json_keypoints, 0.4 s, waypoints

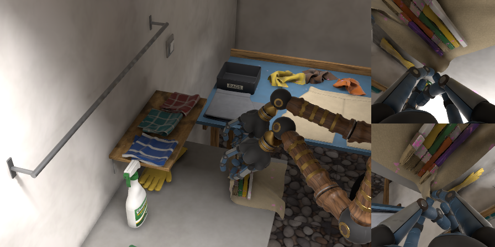R 574 -268 1015, 56 8 -82, 81 12 57, 0, tips 0 35 122, 9 -1 179, 0 42 179, -10 1 178. L 534 -75 1023, 56 8 -82, -81 -12 -57, 0, tips 0 -34 122, 8 -1 177, 0 -42 179, -11 0 178. Base. Camera 279 1205 2206, 26 -76 -59, -95 -32 -1
{"right": {"points": [506.2, -278.1, 1113.8, 565.4, -269.4, 1009.4, 581.7, -267.1, 1020.7], "thumb": [0.0, 34.7, 121.9], "index": [9.4, -0.8, 179.0], "middle": [0.0, 42.3, 179.0], "ring": [-9.7, 1.4, 177.7]}, "left": {"points": [466.6, -85.4, 1121.9, 525.9, -76.6, 1017.5, 542.2, -74.3, 1028.8], "thumb": [0.0, -34.3, 121.6], "index": [8.0, -0.6, 177.1], "middle": [-0.4, -42.2, 179.1], "ring": [-10.6, 0.3, 177.9]}, "base": [0.0, 0.0, 0.000]}

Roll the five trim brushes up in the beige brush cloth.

{"right": {"points": [491.0, -281.2, 1113.8, 554.3, -271.3, 1011.9, 570.1, -268.9, 1023.9], "thumb": [0.0, 33.6, 120.0], "index": [-2.4, 0.3, 172.1], "middle": [0.0, 42.7, 179.3], "ring": [-3.1, 0.4, 173.5]}, "left": {"points": [452.1, -88.1, 1122.8, 515.5, -78.4, 1020.9, 531.3, -76.1, 1033.0], "thumb": [0.0, -34.2, 120.8], "index": [3.7, -0.2, 174.5], "middle": [-0.4, -42.5, 179.3], "ring": [-3.3, 0.1, 174.6]}}
